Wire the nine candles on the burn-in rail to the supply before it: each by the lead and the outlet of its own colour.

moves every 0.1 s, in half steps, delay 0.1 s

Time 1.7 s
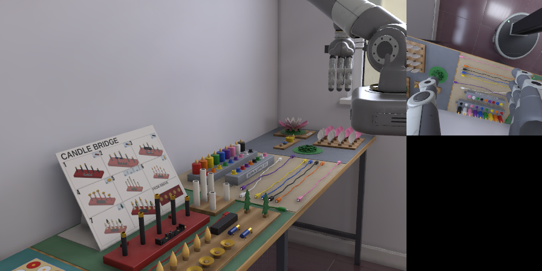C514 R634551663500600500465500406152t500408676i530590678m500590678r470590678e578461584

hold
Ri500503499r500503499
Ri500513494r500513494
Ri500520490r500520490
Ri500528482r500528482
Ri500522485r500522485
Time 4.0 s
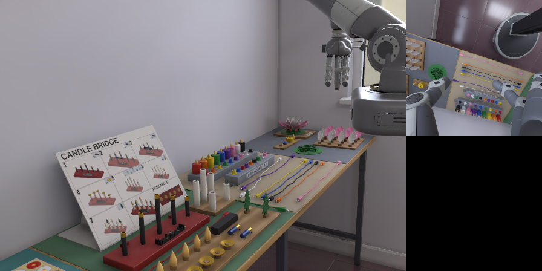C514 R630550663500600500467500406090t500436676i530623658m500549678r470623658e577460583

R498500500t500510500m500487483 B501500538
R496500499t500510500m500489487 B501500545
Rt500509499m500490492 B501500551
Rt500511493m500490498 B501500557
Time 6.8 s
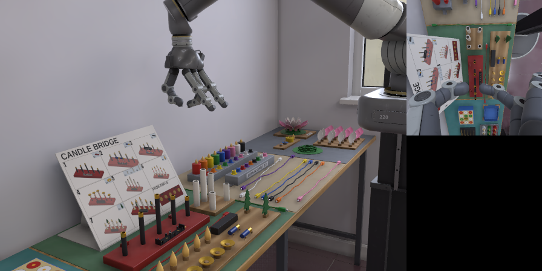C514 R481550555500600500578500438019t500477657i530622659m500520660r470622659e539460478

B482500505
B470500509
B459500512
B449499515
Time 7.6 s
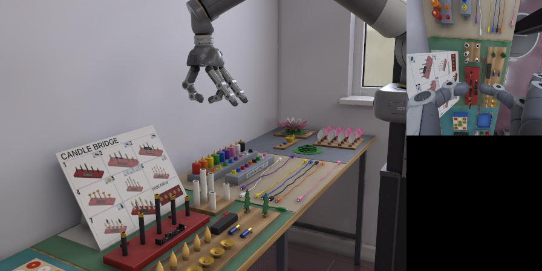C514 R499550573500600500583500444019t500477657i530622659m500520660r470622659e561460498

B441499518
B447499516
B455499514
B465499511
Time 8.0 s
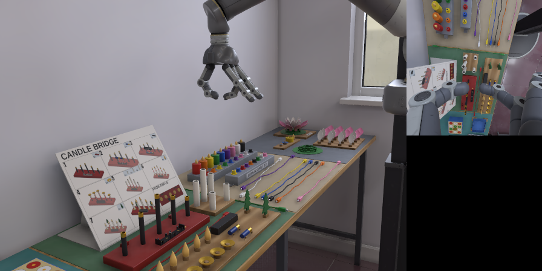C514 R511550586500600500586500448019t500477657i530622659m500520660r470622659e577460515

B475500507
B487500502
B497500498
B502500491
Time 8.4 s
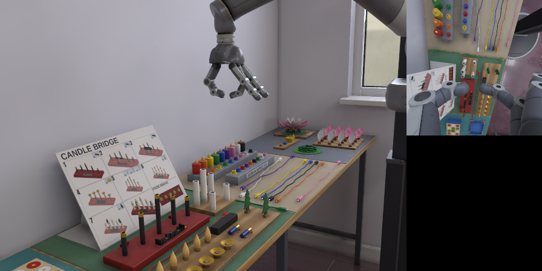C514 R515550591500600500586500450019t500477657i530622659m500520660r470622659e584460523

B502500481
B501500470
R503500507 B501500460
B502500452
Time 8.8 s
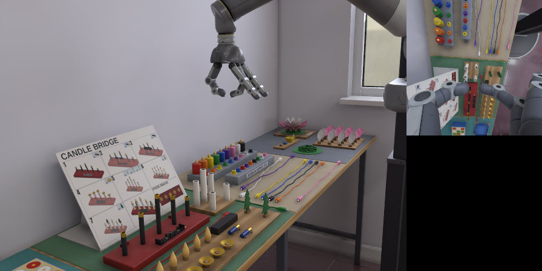C514 R517550601500600500583500444019t500477657i530622659m500520660r470622659e582460527

R500500500 B502500445
B502500439
B502500433
R502500502 B503500428
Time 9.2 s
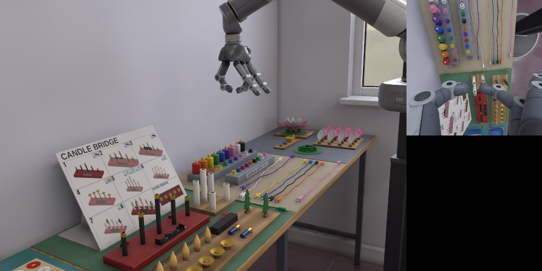C514 R526550627500600500571500430019t500477657i530622659m500520660r470622659e576460542

B503500424
B503500422
B503500421
B503500422
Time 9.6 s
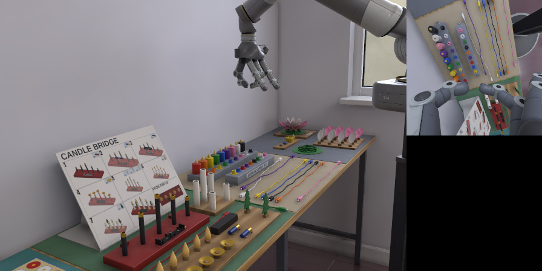C514 R544550658500600500553500415019t500477657i530622659m500520660r470622659e573460563

B503500424
B503500427
B502500431
B502500436
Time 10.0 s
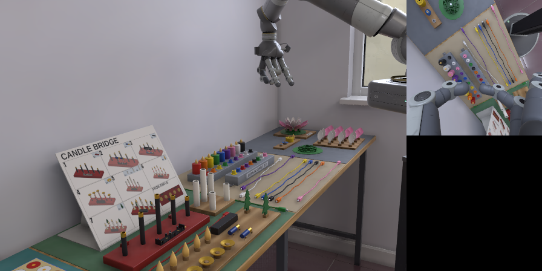C514 R568550683500600500532500405019t500477657i530622659m500520660r470622659e575460584

B502500443
B502500450
B502500458
R498500500 B502500467
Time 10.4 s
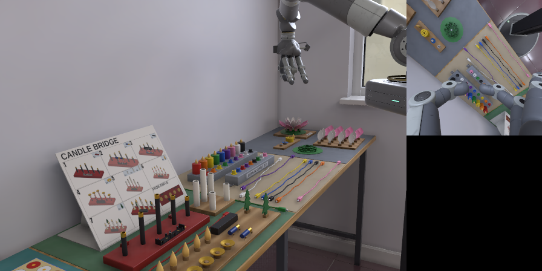C514 R590550698500600500515500401019t500477657i530622659m500520660r470622659e580460600

B501500476
R498500498 B500500486
R498498498
R498498498
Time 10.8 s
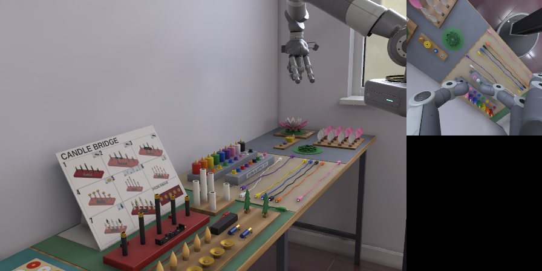C514 R598550702500600500509500400019t500477657i530622659m500520660r470622659e583460606

hold
hold
hold
hold
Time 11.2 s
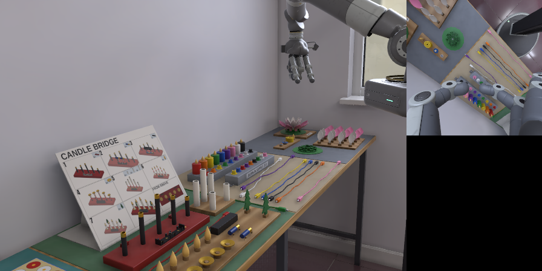C514 R597550702500600500509500400019t500477657i530622659m500520660r470622659e582460606

R500502498500498498500
R505506497501494496500
R509512495500490490500
R514516492498484486500
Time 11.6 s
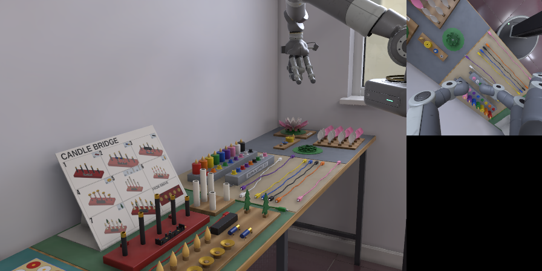C514 R598551701502600500512500401019t500477657i530622659m500520660r470622659e582460606

R518520491499478482500
R522522490500474478500
R526524488499468471500
R530522489497462467500e477518480
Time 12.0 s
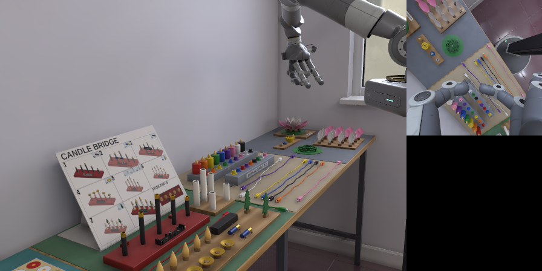C514 R603555699518598501530496405019t500477657i530622659m500520660r470622659e579463604

R532522491496456463500e475520478
R531518495493450460500
R529514497491446456500
R526510500490440452500
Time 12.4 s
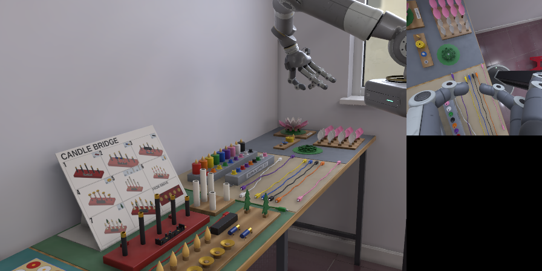C514 R611560698543590508558479421019t500477657i530622659m500520660r470622659e573468599

R521502506486434449500e464536461
R512496512481430444500e467536458
R501494518478426439500e465542454
R486490520474424437500e464546447
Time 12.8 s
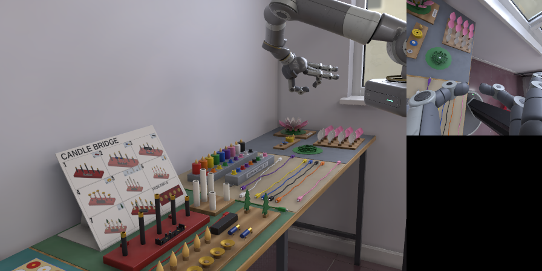C514 R615559701566570527574444462019t500477657i530622659m500520660r470622659e566475591

R468488523471420432500e465548441
R452492522468418428500
R434498521464418425500
R416504516463416421500
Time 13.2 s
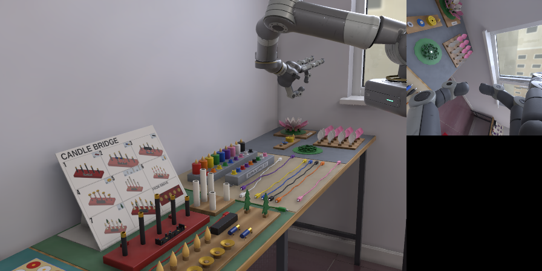C514 R607557706570543557540410519019t500477657i530622659m500520660r470622659e559485579

R402516506460416414500
R392530492459418410500
R388546479457418407500e489556421
R390564465458420404500e495552424
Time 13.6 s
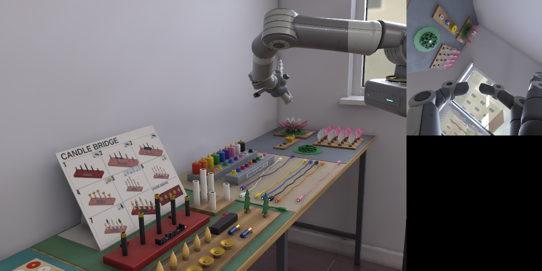C514 R584561707547527584457423548019t500477657i530622659m500520660r470622659e554497563

R395580450458422404500e499560423
R405586439457428409500
R420584434460436424500
R434578436461446445500
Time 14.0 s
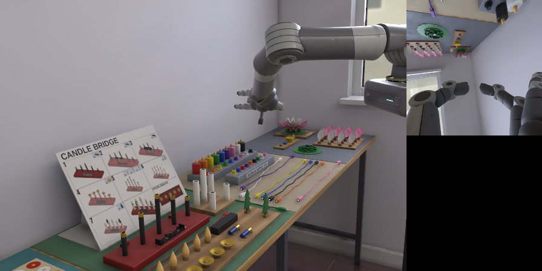C514 R562578696516535592403490520019t500477657i530622659m500520660r470622659e553507547

R444564438461458465500
R445550440462468483500e505482481
R447538440462476496500e504474487
R451526441461484502500e503464494
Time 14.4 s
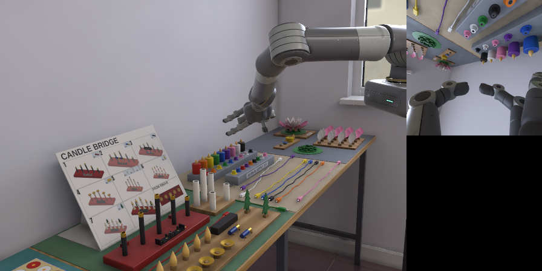C514 R549593682499558582402515488019t500477657i530622659m500520660r470622659e555508539

R457518440461486503500e504454503
R464516437461488502500e504458503
R471510434464490500500e506458503
R477504433465490500500e507454505
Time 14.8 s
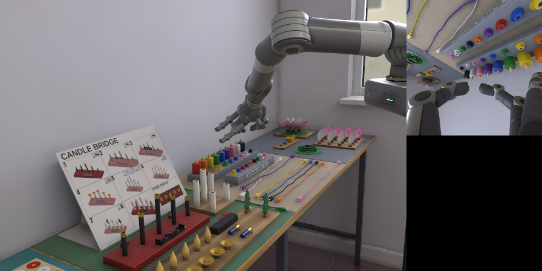C514 R540597667491578562404509474019t500477657i530622659m500520660r470622659e556500537

R485500435466492498500e507458507
R488496437468492497500e506466503
R492494438470492497500e506468503
R498492439470494495500e507466507
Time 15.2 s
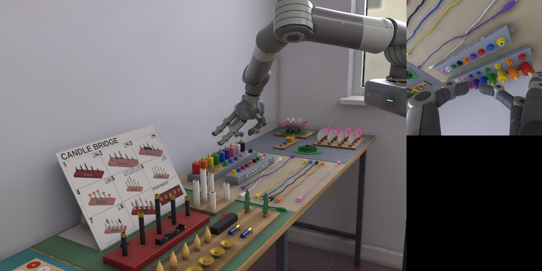C514 R537598652489591540406504465019t500477657i530622659m500520660r470622659e557492537

R501488443473496493500e507468509
R504486450475496494500e507470507
R506484452477496494500e507472507
R507484457479496494500e505478507
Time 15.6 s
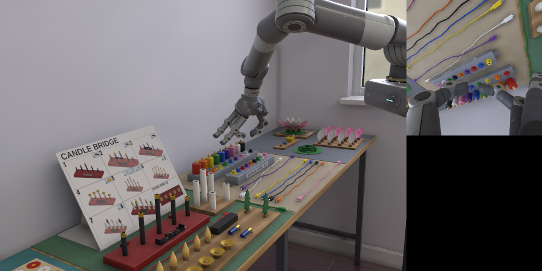C514 R538596639493597521408502460019t500477657i530622659m500520660r470622659e559485537

R509482461481496495500e505480505
R510484467483498495500e505480505
R509486471485498493500e505482505
R508488475489498494500e503488505
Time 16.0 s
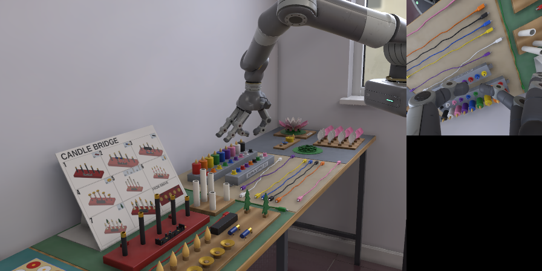C514 R540592630497600508409500458019t500477657i530622659m500520660r470622659e560481537

R508490479490498496500e504488503
R507490483492500497500e503490505
R506494489494500497500e501494504
R503496494496498499500e500498502
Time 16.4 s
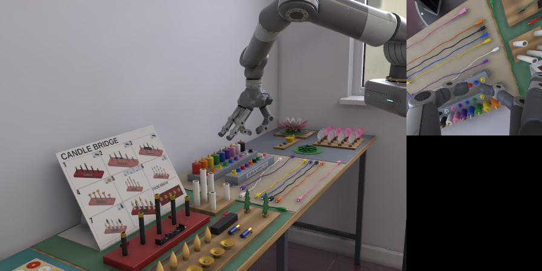C514 R542590625500600501410500457019t500477657i530622659m500520660r470622659e561478538

R500498498e500500502
hold
hold
R492522497500514502500
R485550491497530504500
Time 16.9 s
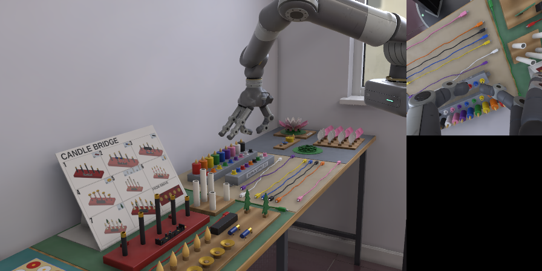C514 R542590625500600500410500456019t500477657i530622659m500520660r470622659e561477538

R476582486497546506500
R468604484499558508500
R465616482501564508500e481564507
R467614482501564508500e483566503
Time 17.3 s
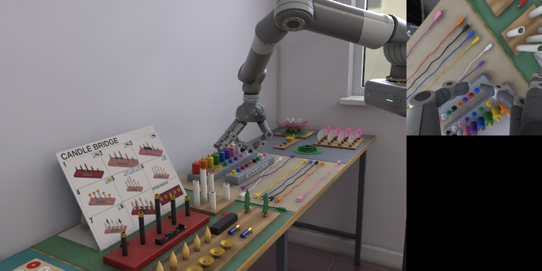C514 R537606622496600499401496488019t500477657i530622659m500520660r470622659e558485541

R474604483501552508500e487560502
R482590489503538509500e489558502
R491566494501520504500
R496544497502506502500
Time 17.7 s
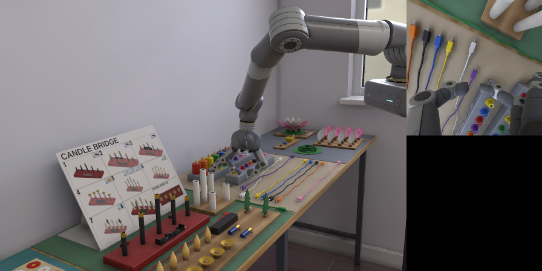C514 R530629619491600502404491527019t500477657i530622659m500520660r470622659e555499542

R500522500
hold
hold
hold
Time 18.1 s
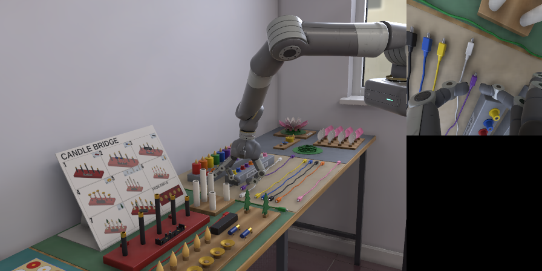C514 R530635618491599503405490530019t500477657i530622659m500520660r470622659e554503542

hold
R498512498500502500500t500505500i500503498m500495500r500503498
R496524497
R496520497500502500500m500495500
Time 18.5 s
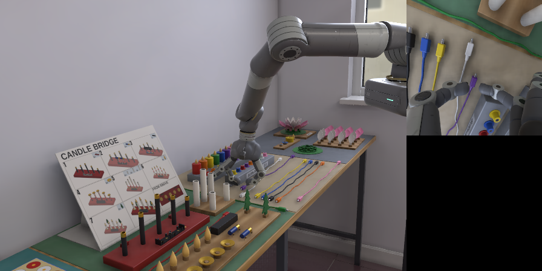C514 R530637618490599503405490531016t500479658i530623658m500518660r470623658e554504543

R498512498t500504500m500495500
R500504500m500495500
Rt500503500m500495500
Rt500499500m500499500
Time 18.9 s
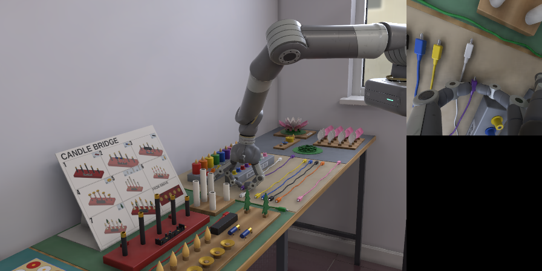C514 R529640618490599503406490531007t500483658i530624657m500513660r470624657e554506543

Rt500501499i500497502m500497498r500497502
R502494498t500503497i500493506m500494496r500493506
R505490497i500493506m500494496r500493506
R504496499497500493500t500505498i500492506m500493497r500492506
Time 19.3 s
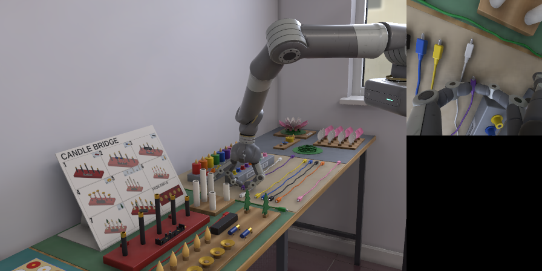C514 R530639618490599503406490531005t500483657i530621660m500511659r470621660e554506543

R504508501494500487500i500492506r500492506
R500510500496500489500i500492506r500492506
R500504500i500492505r500492505
Ri500492505r500492505
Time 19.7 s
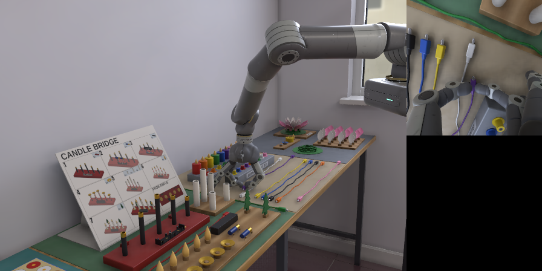C514 R530639618497600501405497531005t500483658i530612667m500511660r470612667e554506545

Ri500492505r500492505
Ri500492505r500492505
Ri500492504r500492504
Rt500503499i500498501m500496498r500498501
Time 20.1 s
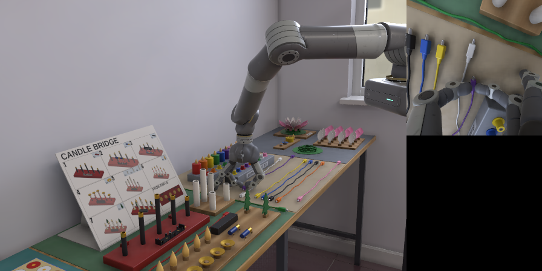C514 R530639618497600501405497531005t500483658i530602673m500511660r470603673e554507545

R500506500t500500499i500504498m500499500r500503498
R502508500t500498500m500502500
R502510500t500497500m500503500
Rt500495500i500501499m500505500r500502499
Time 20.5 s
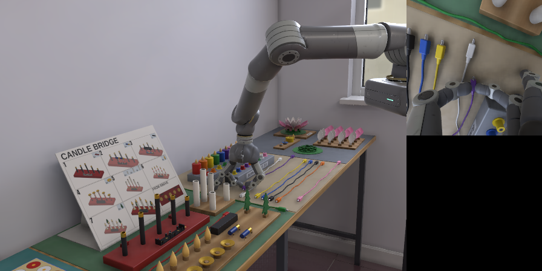C514 R530640618496600501405496532006t500483658i530605671m500512659r470604672e554507545

R500506500i500501499
Rt500498500
Ri500499500
hold
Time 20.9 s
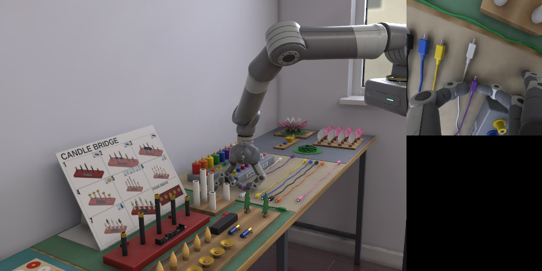C514 R530640618496600501405496531014t500479658i530606670m500516660r470606671e554507545

R500506502t500506500i500518487m500496500r500519486
R501508504
R501508504m500496500
R499504504t500501500m500499500r500506495
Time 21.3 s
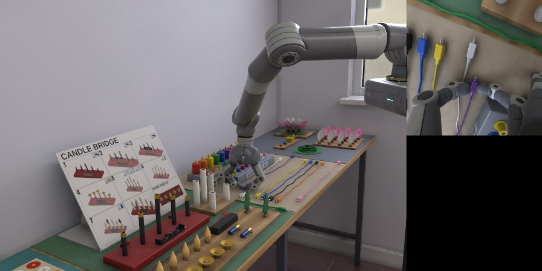C514 R531641618497600501405496532009t500482658i530621660m500514660r470621660e554508545

Rt500502499i500499501m500496498r500499501
Rt500504498i500493506m500493496r500493506
R499500504m500492496
R497496504i500492506r500492506
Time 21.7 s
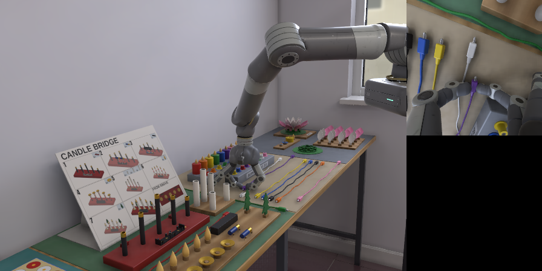C514 R531641618497600501405497532008t500482657i530620661m500514659r470621660e554508546

R498488502500492502500i500492506r500492506e501498496
R500480500497478506500i500492506r500492506
R500470498495462507500i500492505r500492505
R500458502492446511500t500505498i500492505r500492505
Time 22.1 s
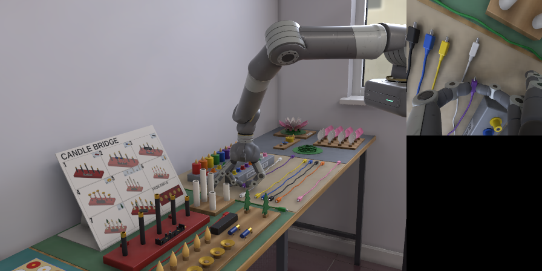C514 R531638618495600499402495520008t500482657i530611668m500513659r470612667e554507545

R500452502490436510500i500494504r500492505e500468522
R499452504488434510500i500493504r500492505e500476526
R498462510486434508500t500504498r500492504e499482544
R496476524485434506500i500497501e497496564
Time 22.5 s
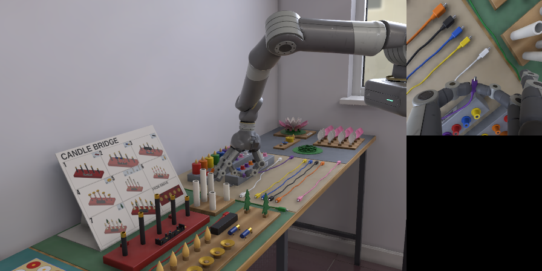C514 R530628618490599487405487473007t500483657i530603673m500513659r470602673e554500550

R494490534485438504500i500497501e497514566
R494504534487446502500i500497501r500496502
R494516525491462503500i500496502
R495526517496484501500i500496502r500497501
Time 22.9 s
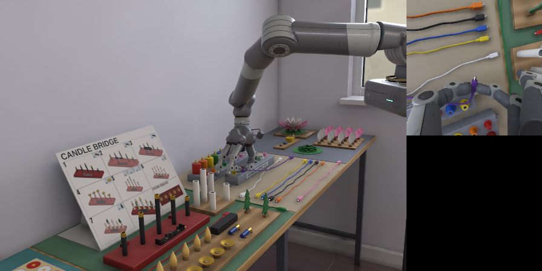C514 R529627625496597474426480436007t500483657i530598675m500513659r470596676e553502563

R496524510
hold
hold
hold
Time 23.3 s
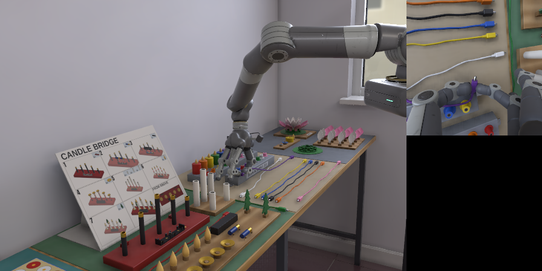C514 R529631626497596473428479433007t500483657i530595676m500513659r470594676e553506568

hold
hold
R498510500496498497500
R498518500493498493500
R498524502491498490500
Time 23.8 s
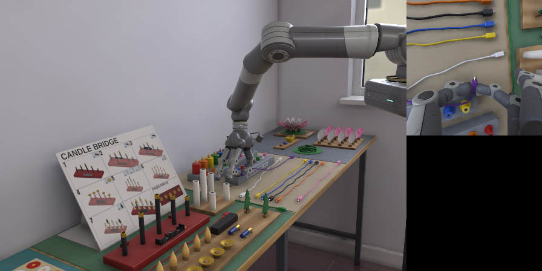C514 R529631626498596472429479433007t500483657i530595676m500513659r470594676e553507569

R500524502490498490500
R500524502491498492500
R500520502493498495500
R500510500
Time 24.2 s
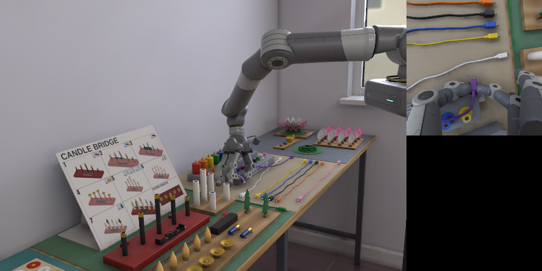C514 R529636626505594466428479434007t500483657i530595676m500513659r470594676e554513576

R500502500498500498500
hold
hold
hold
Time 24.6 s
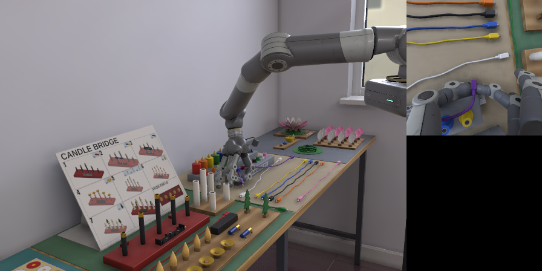C514 R529637626507593464428479434007t500483657i530595676m500513659r470594676e554514578

hold
hold
hold
hold
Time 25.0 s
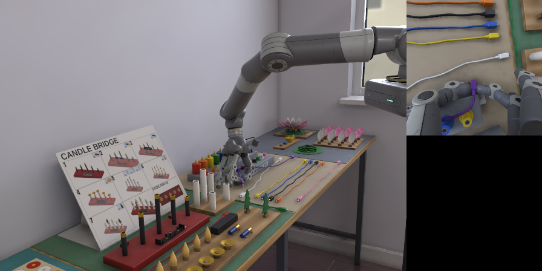C514 R529637626507593464428479434007t500483657i530595676m500513659r470594676e554514578

hold
hold
hold
hold
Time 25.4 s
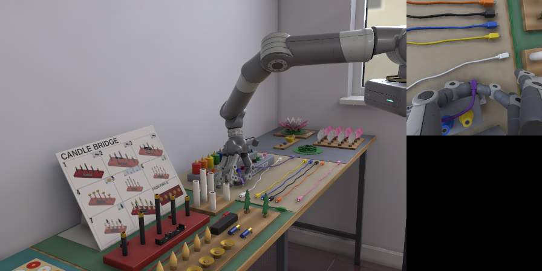C514 R529637626507593464428479434007t500483657i530595676m500513659r470594676e554514578

hold
Rt500506497i500502499m500490495r500503499
R500498500500498500500t500512493i500505497m500480488r500506497
R503482496502496500500t500518489m500471480r500505498
